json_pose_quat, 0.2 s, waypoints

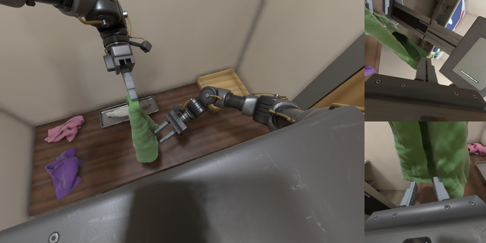R 396 -20 161, -23 93 -29, 97 24 0, 40. L 418 18 447, -80 3 -59, -59 -20 79, 2. Base. Camera 110 -22 819, 43 -16 -89, -34 -94 0
{"right": {"position": [0.396, -0.020, 0.161], "rotation": [0.469, -0.494, -0.633, -0.367], "gripper": 0.040}, "left": {"position": [0.418, 0.018, 0.447], "rotation": [0.274, 0.685, -0.571, -0.359], "gripper": 0.002}, "base": [0.000, 0.000, 0.000]}

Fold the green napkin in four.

{"right": {"position": [0.397, -0.017, 0.161], "rotation": [0.483, -0.469, -0.652, -0.348]}, "left": {"position": [0.419, 0.018, 0.447], "gripper": 0.003}}
